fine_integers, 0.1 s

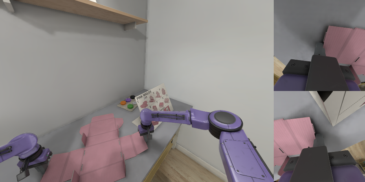R 534 -208 818, 0 0 -100, 3 -100 0, 0. L 519 355 819, 0 0 -100, 3 -100 0, 0. Base. Camera 139 -27 1389, 87 -26 -43, -29 -96 0
53357,-20762,81807,31392,415,-4,0,51872,35505,81858,-31379,-442,-34,0,0,0,0

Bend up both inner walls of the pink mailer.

53355,-20128,83392,31421,433,-30,0,51807,34905,83341,-31371,-435,-40,0,16,0,0
